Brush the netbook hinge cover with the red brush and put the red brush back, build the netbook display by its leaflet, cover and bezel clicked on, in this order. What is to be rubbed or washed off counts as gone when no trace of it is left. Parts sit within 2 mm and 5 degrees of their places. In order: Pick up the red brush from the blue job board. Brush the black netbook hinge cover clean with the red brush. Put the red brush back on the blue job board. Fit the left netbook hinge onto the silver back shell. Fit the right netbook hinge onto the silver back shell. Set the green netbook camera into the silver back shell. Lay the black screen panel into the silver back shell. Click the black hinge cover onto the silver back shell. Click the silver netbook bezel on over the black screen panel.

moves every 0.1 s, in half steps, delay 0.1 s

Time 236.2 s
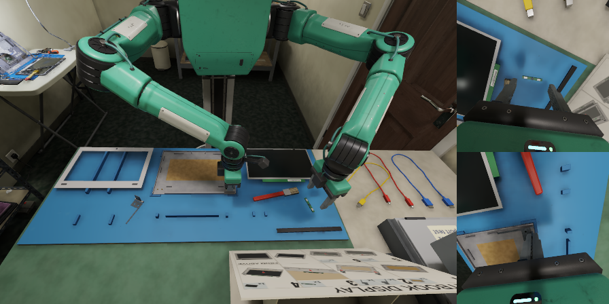C546 R505650346500600500502500400001e424558373 L577646335500600500526500403068e623558410

R500514502
R498510502
R498508502
R500508502
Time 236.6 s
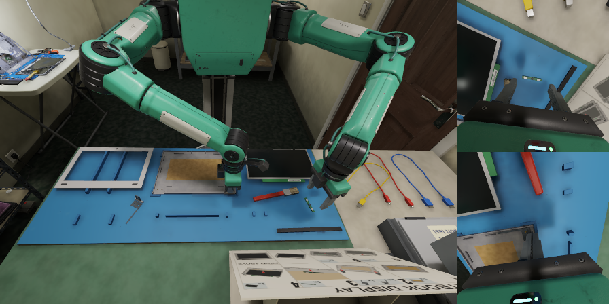C546 R505653346500600501502501400001e425560373 L577646335500600500526500403068e623558410

R500504502
hold
hold
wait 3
R500502502500500500513
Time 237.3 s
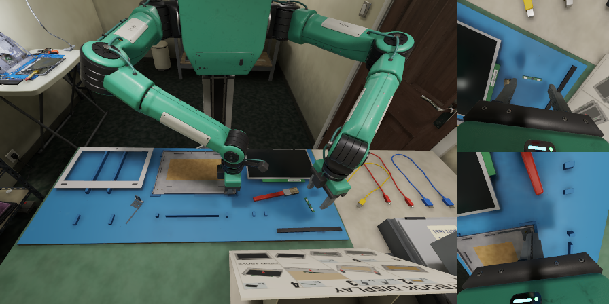C546 R505654346500600501502501400001e425560373 L577646335500600500526500403068e622558410

hold
hold
hold
R497498503
hold
